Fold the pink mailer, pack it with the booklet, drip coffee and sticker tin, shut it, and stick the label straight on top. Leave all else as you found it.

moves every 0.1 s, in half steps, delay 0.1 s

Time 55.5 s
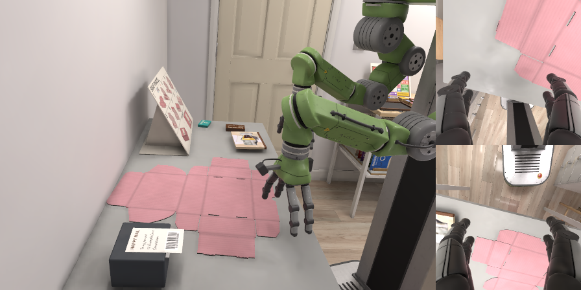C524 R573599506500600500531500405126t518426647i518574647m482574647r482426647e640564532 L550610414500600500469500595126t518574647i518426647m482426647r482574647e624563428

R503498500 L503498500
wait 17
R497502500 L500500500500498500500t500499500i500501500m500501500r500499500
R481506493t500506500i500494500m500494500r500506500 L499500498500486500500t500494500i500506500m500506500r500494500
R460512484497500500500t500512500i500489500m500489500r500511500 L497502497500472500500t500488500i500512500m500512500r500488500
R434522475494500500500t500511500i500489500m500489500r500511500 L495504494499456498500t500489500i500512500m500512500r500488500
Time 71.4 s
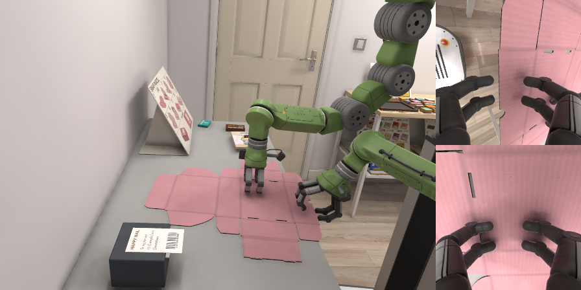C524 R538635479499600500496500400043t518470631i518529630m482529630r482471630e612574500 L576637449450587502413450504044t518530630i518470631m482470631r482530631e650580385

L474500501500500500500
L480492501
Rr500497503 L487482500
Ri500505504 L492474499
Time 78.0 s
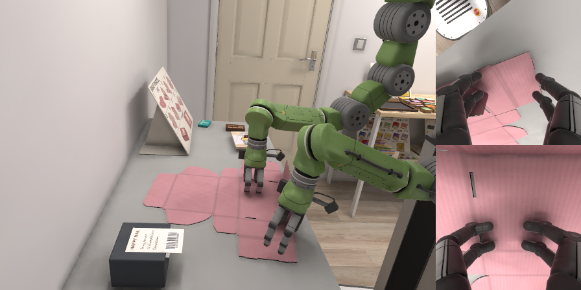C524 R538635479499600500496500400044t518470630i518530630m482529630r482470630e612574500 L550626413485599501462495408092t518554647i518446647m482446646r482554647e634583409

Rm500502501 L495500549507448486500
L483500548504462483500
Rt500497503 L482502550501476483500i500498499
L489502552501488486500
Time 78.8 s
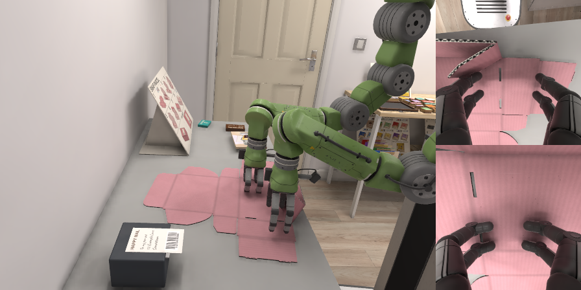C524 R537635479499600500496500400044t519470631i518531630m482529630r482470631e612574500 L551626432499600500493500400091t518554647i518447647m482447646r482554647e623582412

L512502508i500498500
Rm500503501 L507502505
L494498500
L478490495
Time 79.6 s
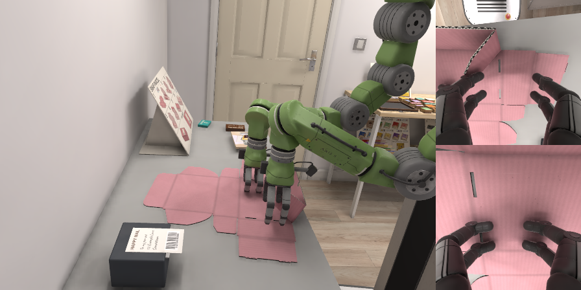C524 R537635479499600499496499400045t519470631i518531630m482530631r482470631e612574500 L544618428499600500493500400073t518544645i518455646m482457644r482545646e616579413

Rt499497502 L476454468t500496496i500513485m500513486r500487485
L490478485t500495493i500511487m500507491r500489487
Lt500491489i500504493m500503494r500496493
Rm500502501 Lt500490492i500499501m500499500r500501501
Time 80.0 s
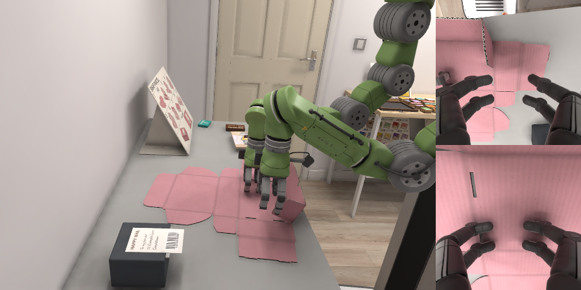C524 R538635479499600499496499400045t518470631i518530630m482530631r482470630e612574500 L542612424499600500493500400051t518536637i518469631m482469632r482531631e613575412

Rt500497502 Lt500493500i500506499m500507497r500494499
Lt500504504i500502499m500502499r500498499
Lt500502498m500501499
Lt500498496i500502499m500501500r500498499
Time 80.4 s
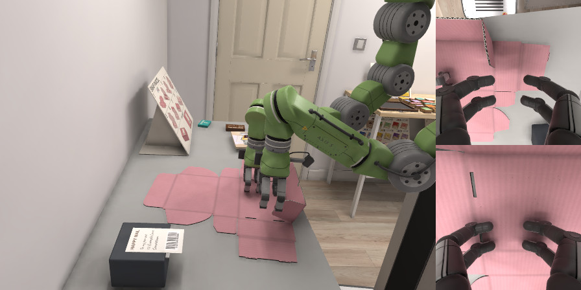C524 R537635479499600499496499400045t518470631i518530630m482530631r482470630e612574500 L542612424499600500493500400047t518534636i518471631m482471630r482529631e613575412

L486506499t500492495i500510496m500509497r500490496e491494502
L468516496t500500498i500501500m500500501r500499500e476492502
Rt501497502 L441530492500500497500t500500498i500496501m500496501r500504501e454492502
L420546489t500502499m500494502
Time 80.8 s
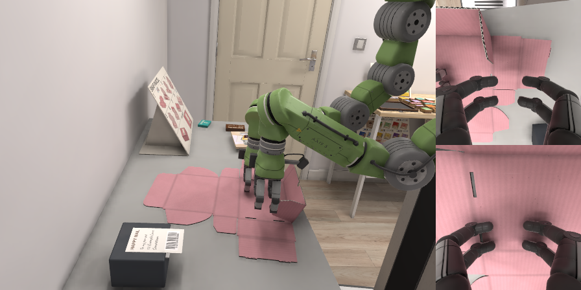C524 R537635479499600499496499400045t518470631i518530630m482530631r482470630e611574500 L535615423500600500493500400040t518530631i518474630m482473630r482526630e607574413

Rt501498502 L408556491
L411564497504500502500
L432564500507500502500
L459556501507498502500
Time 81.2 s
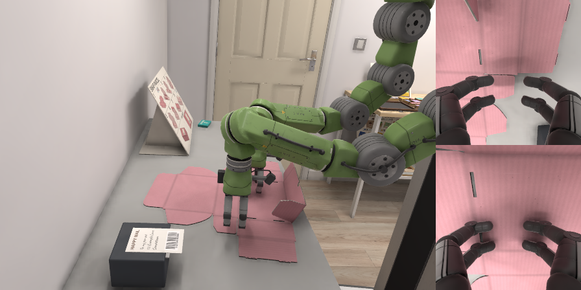C524 R537635479499600499496499400045t519469631i518530630m482530631r482470630e612574500 L518628423502600502492502400044t518530631i518470630m482470631r482530631e592573413

L480544504508498503500
Rt500498503 L493534504510500502500
Ri500508506m500501501 L500524506507500502500
Rt499499503 L499512511
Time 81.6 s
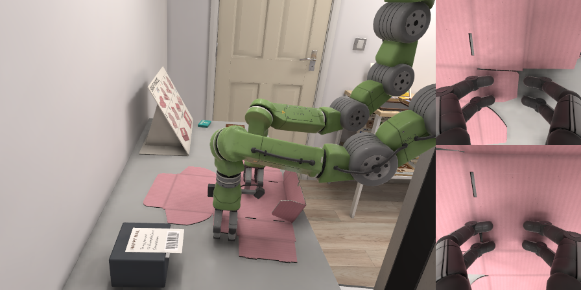C524 R537635479499600499496499400045t519470631i518530630m482530631r482470630e612574500 L515635424502600508493508401044t518530631i518470630m482470631r482530630e591573413

Rt499499502r500499502 L500504516
L500504516
L500502513503500500500
Ri500509505 L499496508507500499500t500501501i500501500m500501500r500499500
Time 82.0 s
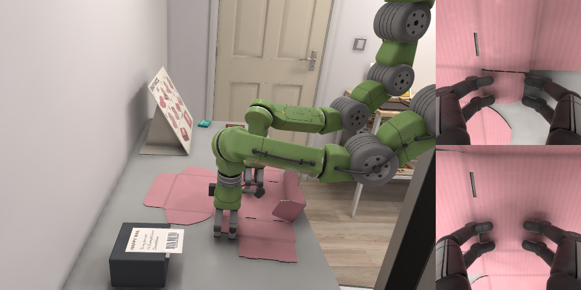C524 R537635479499600499496499400045t518469631i518530631m482530631r482470631e611574500 L516635426500600508493508401046t518532631i518470630m482470631r482532631e591573413

L498488504514500498500t500497500i500505499m500505499r500494499
Rm500502501r500500502 L498482504521500497500t500495499i500506498m500506498r500492498
L498476504527500498500m500506498
Rt500500502 L498474507530502498500t500494497i500504498m500505498r500491497
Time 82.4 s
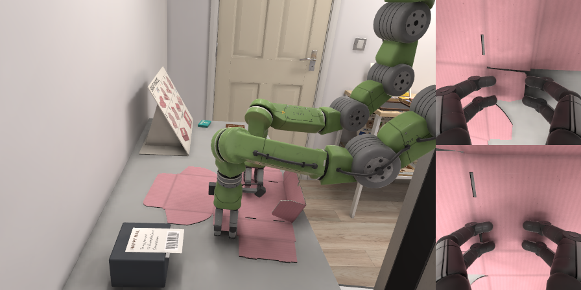C524 R537635479499600499496499400045t518469631i518530631m482530631r482469630e612574500 L516631426502598522494522403041t518532631i518475629m482476629r482531631e591573410

L499474511527502498500t500493497i500504499m500504499r500490497
L499472514527500498500t500496498i500501500m500501500r500493498
L500474521521500497500t500497500i500499501m500498501r500495500
L499476527513500497500t500499501i500497502r500497501
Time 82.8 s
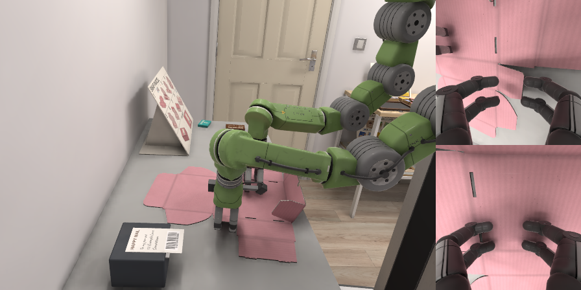C524 R537635479499600500496500400045t518469631i518530631m482530631r482469630e611574500 L516624428502592539494539408036t518530629i518477628m482478629r482529629e590572407

Ri500510505r500501502 L500478531t500500501i500496501m500496501r500498501
Rt500501502 L501484536504502499500t500499501i500496501m500495501r500499501
L501490538500502500500i500496501r500500501
Rm500502501 L501496544494502500500
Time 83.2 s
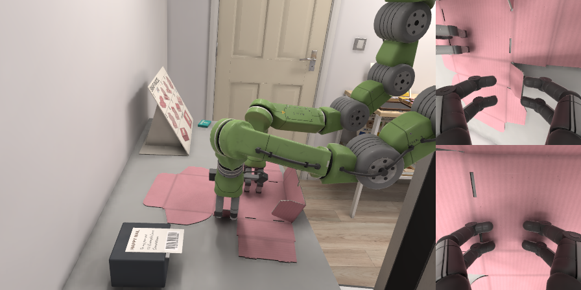C524 R537635479499600500496499400044t518470631i518530631m482530631r482470631e611574500 L516619433502592540494540409040t518529629i518473630m482473630r482528629e590572409

L501504544489500499500m500498501
Rt501500502 L501510544486500499500t500501502r500502502
L501516541483502499500
L500522540483502499500t500503503i500499500m500499500
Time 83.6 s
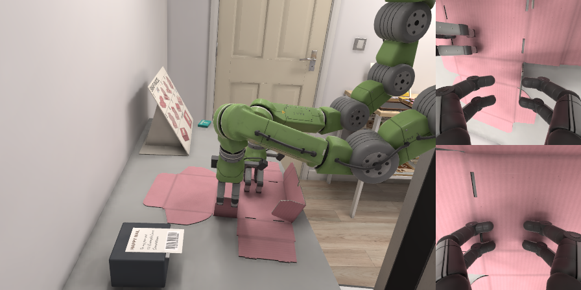C524 R537635479499600499496499400044t519471631i518531631m482531631r482470631e611574500 L517617442502596529493529405038t518526627i518472630m482472631r482525627e590571414

L501528538484500500500
L503534540486500499500
Ri500508505r500499502 L501534541489500499500t500503502i500499500m500499500r500505503
Rt500499502 L498526538490500501500
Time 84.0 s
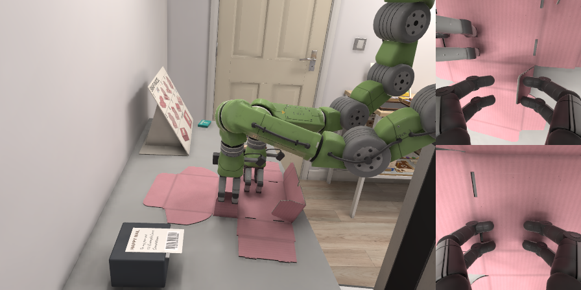C524 R537635479499600499496499400044t519471631i518531631m482531631r482470630e612574500 L517623450502598518493518402043t518529630i518471630m482471631r482529630e590571420

L500530534493500501500
L501534528496500501500
Rt499499501m500501500 L501534523497500500500
L499532517r500499500
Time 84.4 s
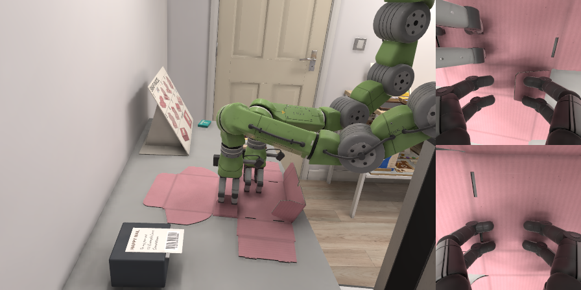C524 R537635479499600499496499400044t519471631i518531630m482531631r482470630e612574500 L518630456502599514493514401044t518530631i518470630m482470631r482531631e589571424

Ri500507505r500499502 L498526513
Rt500498502m500500501 L500520506
L500500497r500499500
L500474487r500499501
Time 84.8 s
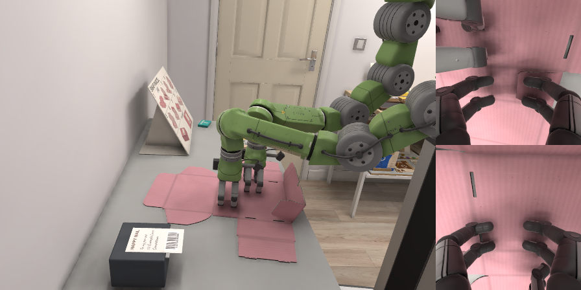C524 R537635479499600499496499400044t518470630i518530630m482530630r482470630e611574500 L518632458502599513493513401043t518530630i518470630m482470631r482530630e589571424

L495454470
Rr500499503 L495450454r500500501
L494456444500500500500
L495462439r500501500
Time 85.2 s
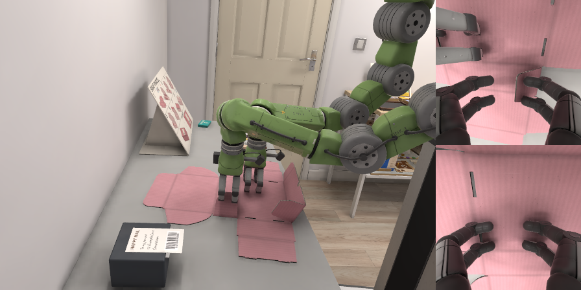C524 R537635479499600499496499400044t518470630i518530630m482530630r482470630e612574500 L517622449501599514493514401044t518530631i518470630m482470631r482529631e590571421

Ri500508505 L499462435
L511456433
L516464447
L508482475
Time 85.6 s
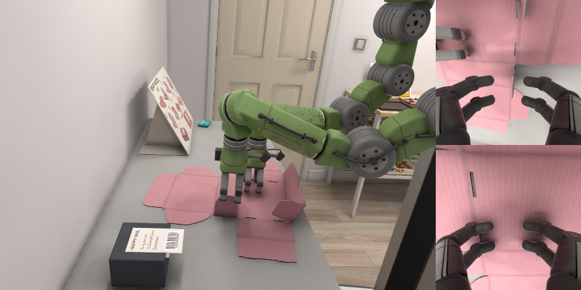C524 R537635479499600499496499400044t518470630i518530630m482530630r482470630e612574500 L519613436501599514493514401044t518530631i518470630m482470631r482530631e592570416

Rr500500503
L497502500
hold
hold
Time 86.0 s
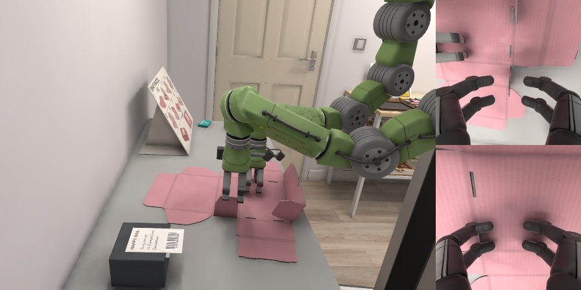C524 R537635479499600499496499400044t518470631i518530630m482530631r482470630e612574500 L520613435501599514493514401044t518530631i518470630m482470631r482530631e592570415

hold
L499502498
Rm500500501
Ri500509505 L499502498
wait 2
Rt501498502 L509500479494500500500
L521502453490502501500
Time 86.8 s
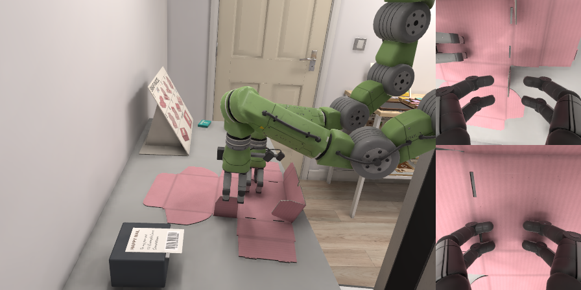C524 R537635479499600499496499400044t518470631i518530630m482530631r482470630e612574500 L520613434501599513493513401044t518530631i518470630m482470631r482530631e593570415

L536506428484502500500
L545510411482502500500
L554524409484502500500
L559542415
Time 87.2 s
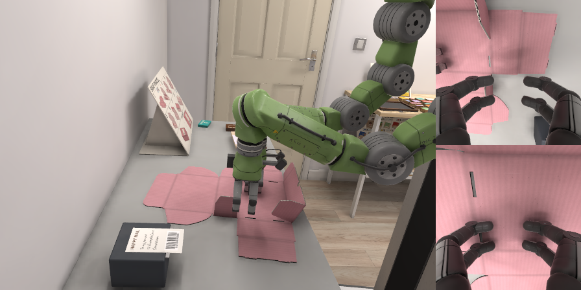C524 R537635479499600499496499400044t519470630i518530630m482530631r482470630e612574500 L528614418500600502492502400044t518530631i518470630m482470631r482530631e604573411

L554560425499500498500
Rt500498502 L545570435502500499500
L527568458504500499500
L512558480507500499500
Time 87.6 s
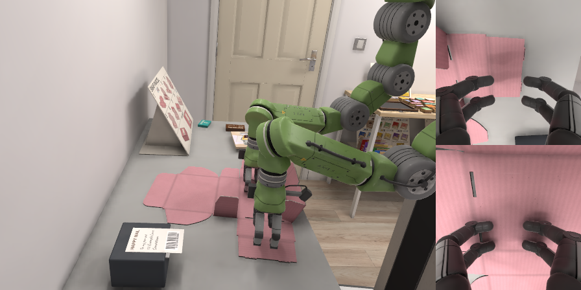C524 R537635479499600499496499400044t519470631i518530630m482530631r482470630e612574500 L539627402500600502491502400044t518530631i518470630m482470631r482530631e614579407

Rt499498502 L503544495509498498500
L500530503507500499500
Ri500509506 L498516510
Rr500501503 L499506514
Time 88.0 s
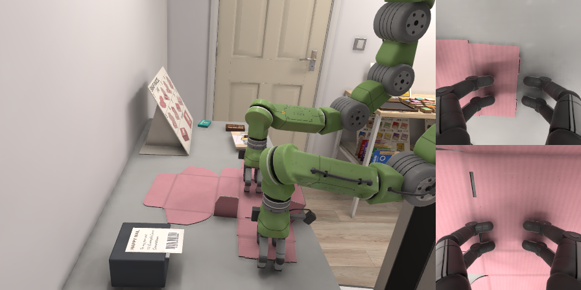C524 R537635479499600499496499400044t518470631i518530630m482530631r482470630e612574500 L540635401501600508492508401044t518530631i518470630m482470631r482530631e615580407

L500502516
L499502514502500499500
L498496510504500499500
L497490505510500499500r500499500
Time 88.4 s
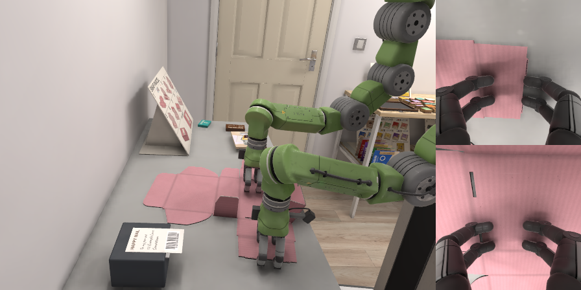C524 R537635479499600499496499400044t518470631i518530631m482530631r482470631e612574500 L541635404501600509492509401045t518531631i518470630m482470631r482531631e616580407

L497484503517500499500
Rt500499502i500510505 L497478503524500498500
L497476503529500497500t500497499
L497474505530500498500r500497500
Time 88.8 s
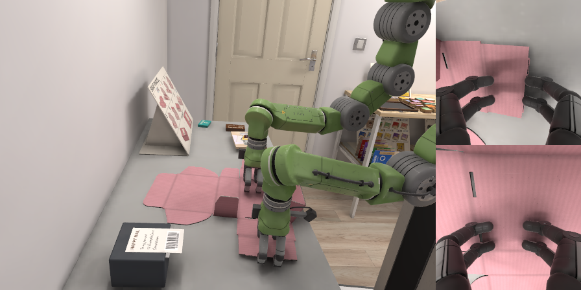C524 R537635479499600499496499400044t518470631i518530631m482530631r482469631e612574500 L541631404502597522492522403046t518532631i518470630m482470631r482532631e613579405

L498474510527500498500t500496499
L499472514524500498500t500495498
Rt501499502 L498474520517500499500t500494498r500496499
L498476525509500498500r500495499
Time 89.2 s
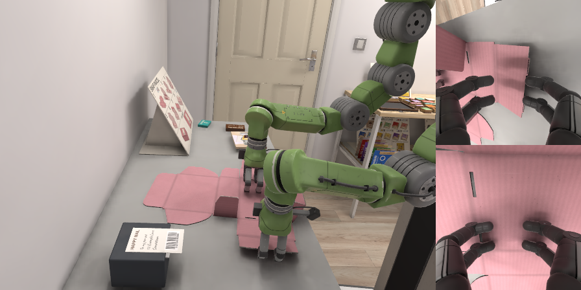C524 R537635479499600500496500400044t518470631i518530631m482530631r482469631e612574500 L541625406503592539492540408046t519532631i518470630m482470631r482532631e612578403

L499478533t500494499
Rt500499502 L500482537
Rr500502502 L501490541497500500500r500497501
Ri500511505 L501498544492500499500
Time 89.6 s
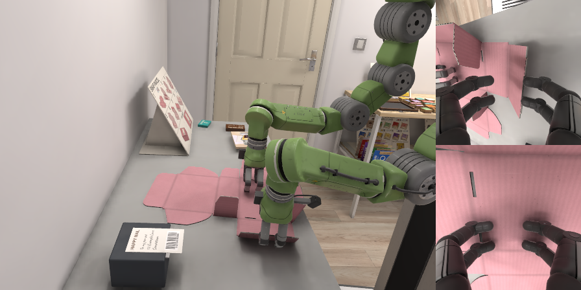C524 R537635479499600500496500400044t519470631i518530631m482530631r482469631e612574500 L541619411503592540493540409041t519528629i518470630m482470631r482528628e612577404

L501504544487502498500t500499502r500501503
L501510544486502499500t500501503
L501518541484500500500t500503503r500505505
L500518534483500499500t500505504r500506505
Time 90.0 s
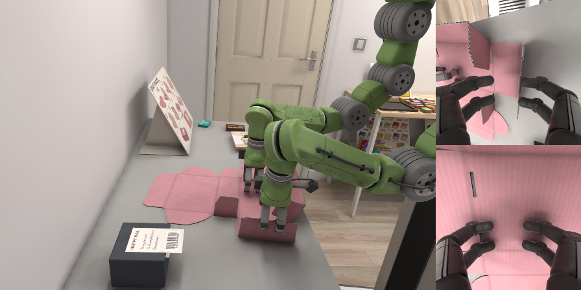C524 R537635479499600500496499400044t519471631i518530631m482530631r482470631e611574500 L542617419501596530492530405038t519524628i518470630m482470631r482524627e614578408

Ri500510505 L499500514480502498500t499507505r500508506
L497478497476502500500t500502504i500503500m500503500r500501505
Rt499497502m500499500 L494468508479500500500t500496501i500505500m500505500r500496501
Rr500500502e504508502 L489468530482500500500m500505500e489474515
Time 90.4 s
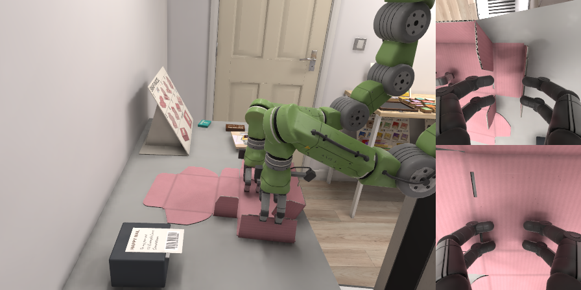C524 R537635479499600499496499400044t519471631i518531631m482530631r482470631e612574500 L542615421501599513492513401040t518528632i518471630m482471631r482528633e614575410

Rt499497501 L488472542482500500500t500495499i500505500m500505500r500494498
L488476539483500501500i500505500m500505500
L492486525490500501500i500505500m500505500
Rr500500502 Lt500499500m500503500
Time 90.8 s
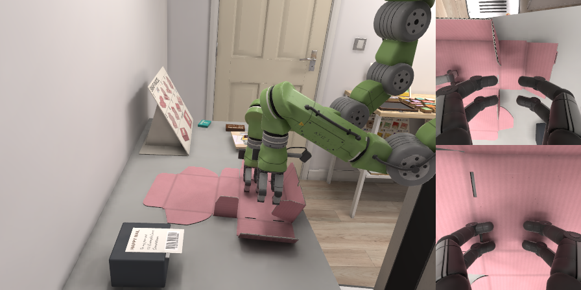C524 R537635479499600499496499400044t518470630i518530630m482530631r482470630e612574500 L540609429500600500492500400028t518522631i518478630m482478631r482521631e611571414

Rt500497502i500509505 Lt500499498i500505498m500505498r500494498
Lt500493496i500513494m500513494r500486494
R507526502t500494503i500513506m500503501r500497503 L497502503t500500499i500502500m500502500r500498500
R510506505t501489508i500520512m500508509r500490511 L494504518t500501501i500496502m500496502r500505502
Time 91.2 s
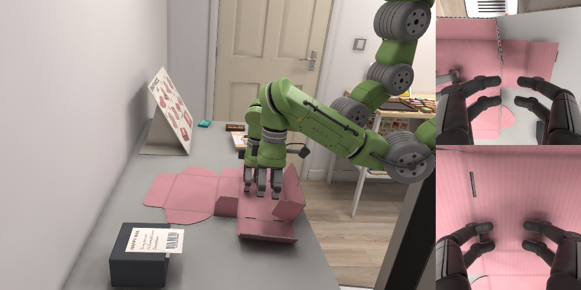C524 R537635479499600499496499400044t518470630i518530630m482530630r482470630e612574500 L540609429500600500492500400015t518517628i518486627m482486627r482512627e611571414

R511480509t501482514i500530518m500518518r500482519 L493504538t500503502
R513442512t501479513m500515514r500478517 L492506565
R517414517i500524507m500515507r500477509 L492512583t500500501
R526406525503490503500t500494503i500502501m500508501r500491501 L498528578
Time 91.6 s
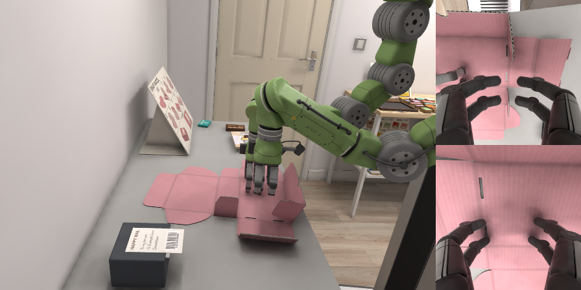C524 R539626480500600499496499400094t519449645i518559648m482548647r482449649e614572501 L538610439501600500492500400024t518520630i518480630m482480630r482519630e607572418

R541422536502478506500t499500500i500494499r500499498 L502548561
R563448552502464506500t499500500i500491499 L505570540
R574470563504454507500r500502498 L507584523
R568484555504458507500t500499500i500498499 L506572513503498503500
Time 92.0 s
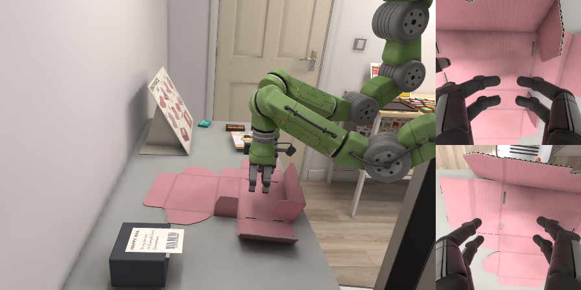C524 R549612490495600500516501401093t518446647i518555647m482554647r482446648e628569506 L538622451501600499492499400024t518520631i518480630m482480630r482520630e607577421

R553490544505464506500 L505554509
R542496540504466505500 L503542503
R541498542507462505500 L502534499
R554498554508450506500 L500528497
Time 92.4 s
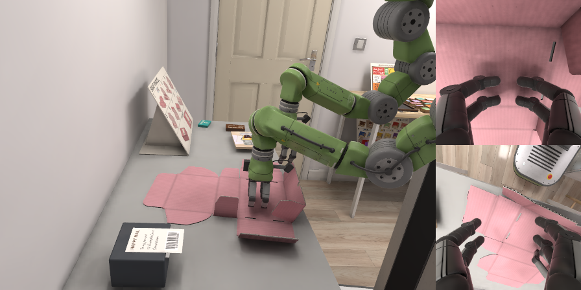C524 R560610499489599500543505410092t518446646i518554646m482554647r482446647e642568508 L539634453500600500493500400024t518520631i518480630m482480630r482520630e608579421

R564502566511440509500 L503522497
R552528558509450508500 L506522498
R529554541507464505500 L506528498i500500501
R504564520504482502500 Lt500501502
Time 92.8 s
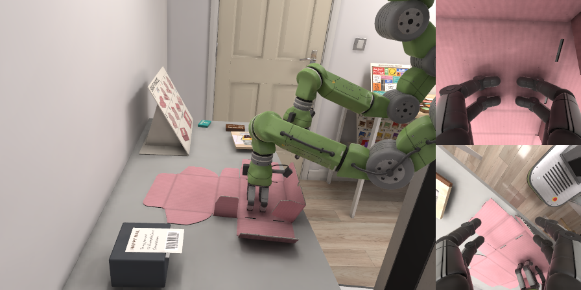C524 R572613512483599501573513433092t518446646i518554646m482554647r482446647e658568506 L538635453499600500493500400023t518520629i518480629m482481629r482520629e608579421

R488560508 Li500499503m500499502r500500502
R469542510
R456522514500502500500 Lt500501503
R454510513498512501500 Lm500498503r500501503
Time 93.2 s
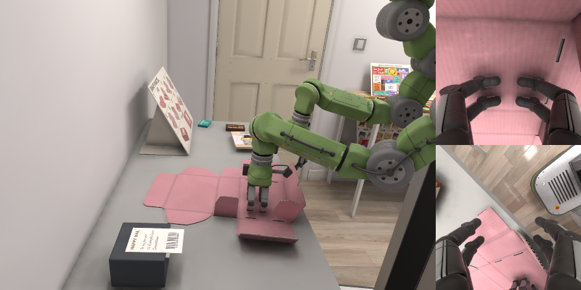C524 R568624515483598501576514436092t518446646i518554646m482554647r482446647e653571506 L538635453499600501493500400023t518520629i518481629m482481629r482520629e608579421

R458504509496528501500 Lt500500504i500498504
R464502501493546501500
R472504492490558501500m500499500
R482506479489564499500 Lt500501504m500497503r500501503
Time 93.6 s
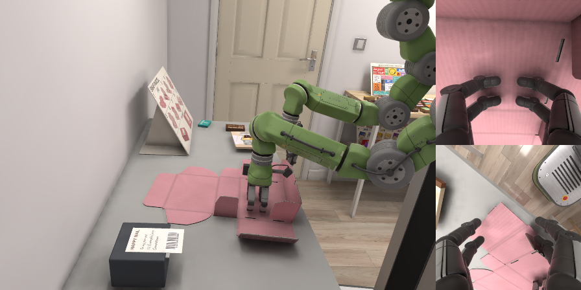C524 R561625516482598501557511419092t518446646i518554646m482555647r482446647e646573507 L538635453499600500493500400023t518520630i518481630m482481630r482520630e608579421

R488506468489566496500
R492504457491564492500 Li500497504
R491502452490560488500e466518503
R480500452491548484500
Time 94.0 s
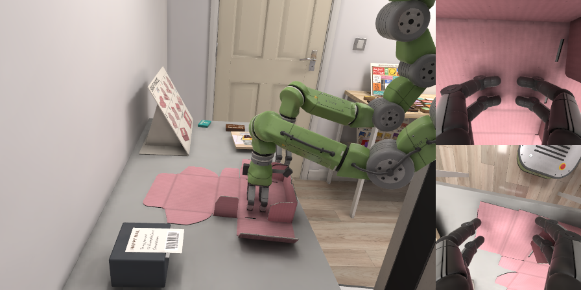C524 R559626508487599502513503401092t518446646i518554646m482553647r482446647e642576508 L538635453499600500493500400023t518520630i518481630m482481631r482520630e608580421

R470500452496532483500m500501499 Lm500496503
R476500450497516484500i500504500 Lt500501504i500496504m500496502
R490502451498506488500i500504500m500501500
R505500459i500504500
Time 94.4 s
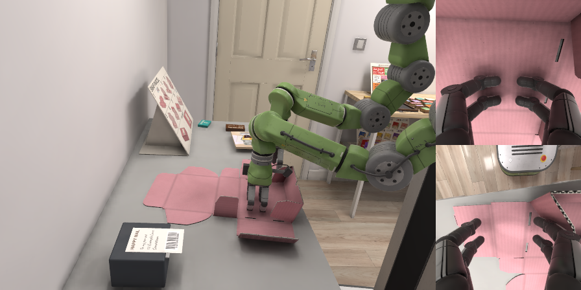C524 R555626498498600500492500400090t518446646i518552647m482553646r482446647e630576507 L538635453499600500493500400023t518520630i518481630m482481631r482520631e608580421

R515500469 Lm500496502
R518502482i500503499 Li500496504
R517502489i500503499
R510502494 Lt501502504m500496502r500502502
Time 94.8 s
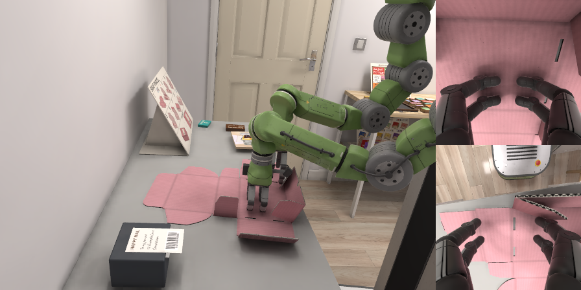C524 R558626492499600500492500400092t518446646i518554647m482554647r482446647e633576507 L538635453499600500493500400023t518519630i518480630m482480631r482519631e608580421

R500500497 Lm500495502
R484494503 Li500495504
R469484510t500503500i500497500m500497500r500502500 Lr500503502
R455470525t500509500i500491500m500492500r500508500 Lt500503504
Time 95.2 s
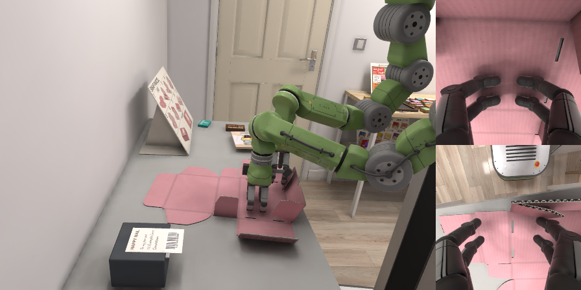C524 R557625492499600500492500400094t518446646i518556646m482554647r482446647e631576506 L538635453499600500492500400023t519519630i518480630m482480631r482519631e608580421

R449456539t500512497i500487498m500488497r500512497
R458446544i500487494m500488494r500512494
R471444540502500499500t500505496i500487488m500487488r500512488
R485464526t500504496i500487487m500488487r500512487 L507530496t499503505
